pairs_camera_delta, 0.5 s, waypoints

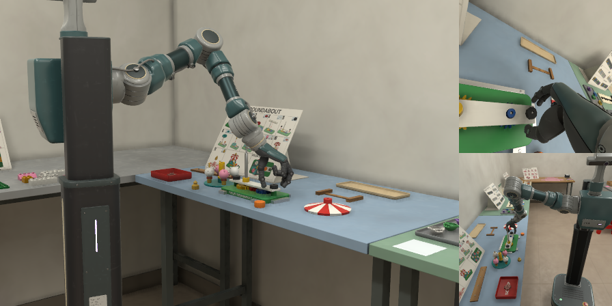R 142 97 1806, 0 99 15, 98 -3 20, 49, tips 14 15 124, 24 79 126, 6 79 126, -10 40 66, -22 39 59. Base. Camera 424, 0 -99 -15

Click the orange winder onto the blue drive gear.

position x=-5 y=-19 z=-33 rotation rx=-0.1 ry=-5.1 rz=-0.9 grip=-1 thumb thumb_x=-1 thumb_y=+0 thumb_z=+0 index index_x=+0 index_y=+0 index_z=+0 middle middle_x=+0 middle_y=+0 middle_z=+0 ring ring_x=+0 ring_y=+0 ring_z=+0 little little_x=+1 little_y=+0 little_z=-1 | base forward=+0 left=+0 turn_left=+0.0
